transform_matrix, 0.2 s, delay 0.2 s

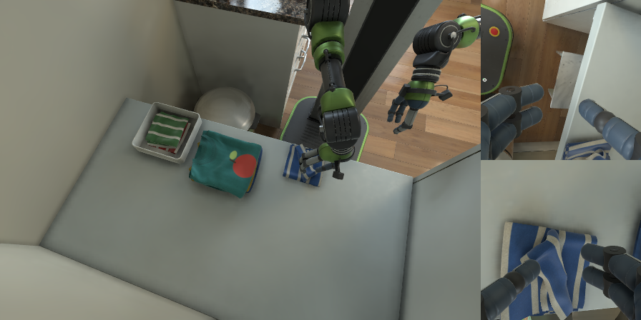R 520 -38 74, 24 -31 -92, 37 -85 38, 37, tips 0 -27 145, 12 26 147, -12 27 147. L 306 140 134, 27 6 -96, 93 24 28, 32, tips 0 25 146, 12 -24 147, -12 -24 147. Base. Camera 847 -91 831, -32 -20 -93, -43 90 -5
right matrix: 0.896 0.375 0.237 0.520 0.435 -0.846 -0.309 -0.038 0.084 0.380 -0.921 0.074; gripper: 0.037; thumb: 0.000 -0.027 0.145; index: 0.012 0.026 0.147; middle: -0.012 0.027 0.147
left matrix: -0.245 0.930 0.273 0.306 0.969 0.237 0.063 0.140 -0.006 0.280 -0.960 0.134; gripper: 0.032; thumb: 0.000 0.025 0.146; index: 0.012 -0.024 0.147; middle: -0.012 -0.024 0.147
base: 0.000 0.000 0.000

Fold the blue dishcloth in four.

right matrix: 0.964 0.083 0.251 0.515 0.146 -0.959 -0.242 -0.029 0.220 0.270 -0.937 0.075; gripper: 0.033; thumb: 0.000 -0.024 0.146; index: 0.012 0.022 0.147; middle: -0.012 0.023 0.147
left index: 0.012 -0.023 0.147; middle: -0.012 -0.024 0.146
